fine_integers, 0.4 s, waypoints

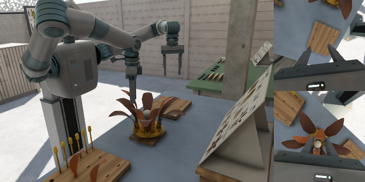R 499 -35 207, -2 -1 -100, -50 87 0, 45. L 536 328 246, 0 0 -100, -87 -50 0, 73. Base. Camera 1031 -770 578, -53 77 -34, 83 55 -5
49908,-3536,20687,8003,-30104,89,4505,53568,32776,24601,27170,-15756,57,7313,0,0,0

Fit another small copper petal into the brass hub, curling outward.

49935,-3742,20708,8004,-30103,86,3505,53549,32752,24611,27181,-15764,46,7313,-16,1,1
